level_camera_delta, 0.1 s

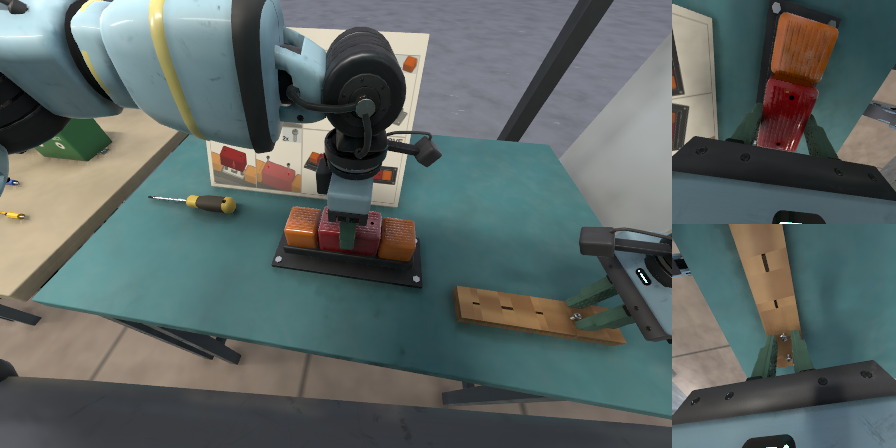R 347 340 109, -1 100 0, 16 0 99, 20. L 21 300 232, 0 100 0, -15 0 -99, 55. Base. Head 4 52. Camera 383, 0 79 62, 100 0 0

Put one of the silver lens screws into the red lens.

R500503500500500500510 L499502500500500500492
